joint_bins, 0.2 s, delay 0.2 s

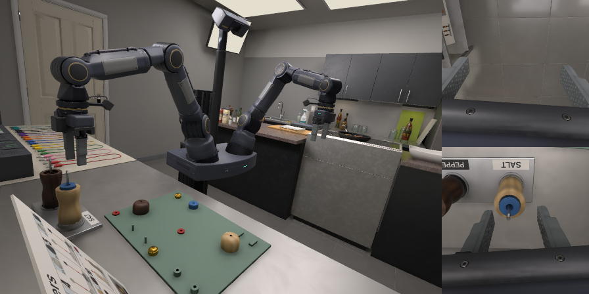R joints 59 21 -24 66 5 74 -2, 180 -706 1075, 0 0 -100, 98 21 0, 52. L joints -14 24 1 83 -20 78 20, 483 167 1139, 0 0 -100, 0 100 0, 110. Torso joints 573. Base. Camera 837 -842 1291, -67 70 -25, 70 70 11

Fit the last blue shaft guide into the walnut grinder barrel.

110 114 130 164 115 106 149 120 128 128 128 128 128 128 128 255 128 128 128 128
